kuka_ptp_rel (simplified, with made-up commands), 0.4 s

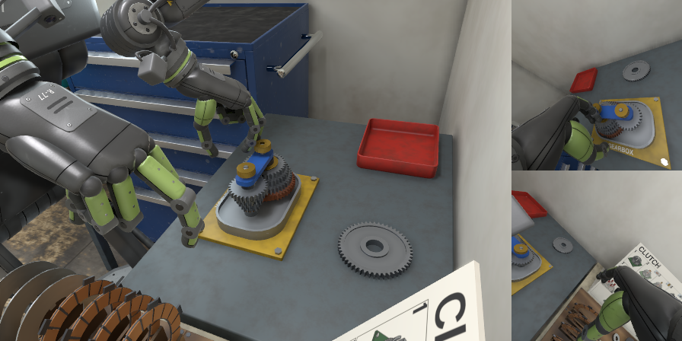R joints 59 64 -61 130 -129 75 -127, 433 -219 191, 0 0 -100, 98 18 0, 96, tips 15 -12 123, 23 106 124, 6 106 125, -10 40 66, -21 39 60. L joints 85 12 -107 114 55 -105 141, 396 38 114, -1 1 -100, -80 -61 0, 39, tips 15 -18 124, 23 -68 124, 6 -76 125, -10 -40 66, -21 -39 60. Torso joints 461. Base. Camera 654 -392 410, -37 73 -57, 91 40 -8

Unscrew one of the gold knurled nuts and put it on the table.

R: PTP_REL {A1 0.40, A2 -0.28, A3 0.12, A4 -0.24, A5 0.42, A6 0.39, A7 -0.19}
L: PTP_REL {A1 1.21, A2 -2.59, A3 0.18, A4 -7.15, A5 1.04, A6 3.06, A7 -4.12}
L: GRIP(44.0)
L: SET_index({index_x 1.4, index_y -7.6, index_z 1.7})
L: SET_middle({middle_x 0.1, middle_y -1.1, middle_z 0.9})
SET_torso({t1 -2.6})
